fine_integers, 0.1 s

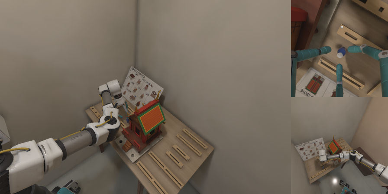R 693 -182 108, 5 -23 -97, 39 90 -19, 43, tips 0 -28 200, 25 14 200, -25 14 199. Base. Camera 69 -596 1037, 67 27 -69, 44 -90 7
69346,-18226,10805,5982,29719,-3278,4344,0,-2789,19955,2457,1377,19965,-2453,1410,19935,0,0,0

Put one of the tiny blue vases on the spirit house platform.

71724,-18975,8339,4159,30000,-3498,4379,0,-2781,19923,2494,1386,19973,-2453,1490,19956,6,3,0
